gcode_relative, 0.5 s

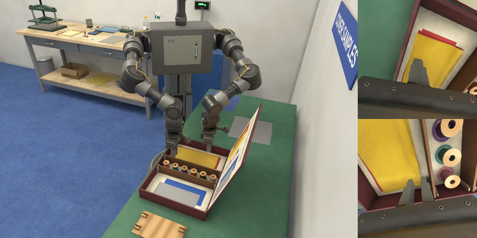R 512 -90 852, -1 0 -100, 86 -51 0, 16. L 503 99 853, 2 3 -100, 92 -39 0, 0. Base. Camera 1518 -193 1752, -82 10 -56, 12 99 0

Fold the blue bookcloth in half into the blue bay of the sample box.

T1 G91 G1 X-15.7 Y5.4 Z57.2 A0.1 B-0.2 C0.0 S27.5
T2 G91 G1 X5.9 Y-0.7 Z53.5 A-0.5 B0.6 C-1.1 S18.5
